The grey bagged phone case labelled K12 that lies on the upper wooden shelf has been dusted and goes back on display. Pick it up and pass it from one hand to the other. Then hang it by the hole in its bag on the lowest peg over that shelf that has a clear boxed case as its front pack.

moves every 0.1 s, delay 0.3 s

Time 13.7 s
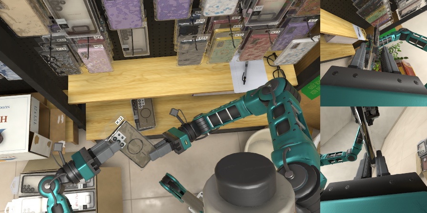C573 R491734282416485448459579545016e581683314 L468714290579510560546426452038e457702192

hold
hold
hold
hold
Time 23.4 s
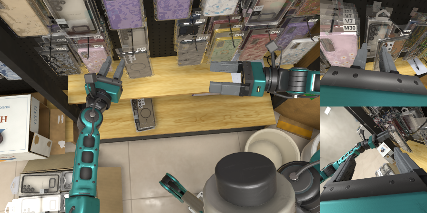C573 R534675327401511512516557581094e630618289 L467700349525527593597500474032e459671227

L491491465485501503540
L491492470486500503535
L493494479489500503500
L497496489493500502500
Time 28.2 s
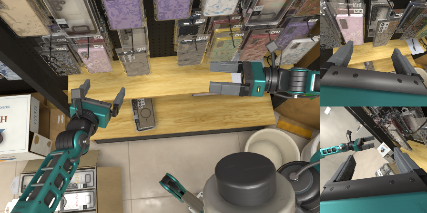C573 R534675327401511512516557581094e630618289 L462693326522552583597500475094e438629217

hold
hold
hold
hold
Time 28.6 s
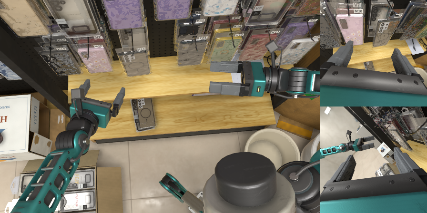C573 R534675327401511512516557581094e630618289 L462693326522552583597500475094e438629217

done
